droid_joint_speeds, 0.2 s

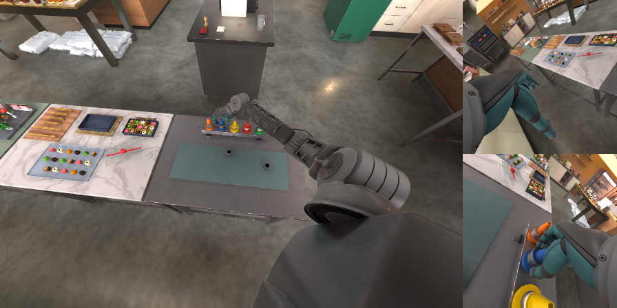R joints 10 39 7 72 54 -57 -32, 545 -542 85, 0 -1 -100, 99 17 0, 49, tips 15 15 124, 24 79 126, 6 78 125, -10 40 66. L joints 50 50 -26 114 51 -98 35, 552 292 437, 0 0 -100, -100 0 0, 96, tips 15 12 123, 21 -106 124, 4 -106 125, -13 -107 122. Torso joints 497. Base. Head -60 62. Camera 192 -56 819, 24 -41 -88, -86 -50 0

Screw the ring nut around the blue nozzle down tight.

[0.74, 0.09, -0.27, -1.03, 0.92, -0.81, -2.32, 0.50, 0.000, 0.000, 0.000, 0.000, 0.000, 0.000, 0.000, 0.000, 0.000, 0.000, 0.000, 0.000, -0.01, 0.00, 0.00, 0.01, 0.00, 0.01, 0.00, 0.00, 0.000, 0.000, 0.000, 0.000, 0.000, 0.000, 0.000, 0.000, 0.000, 0.000, 0.000, 0.000, 0.004, 0.000, 0.000, 0.00, 0.00, 0.00]
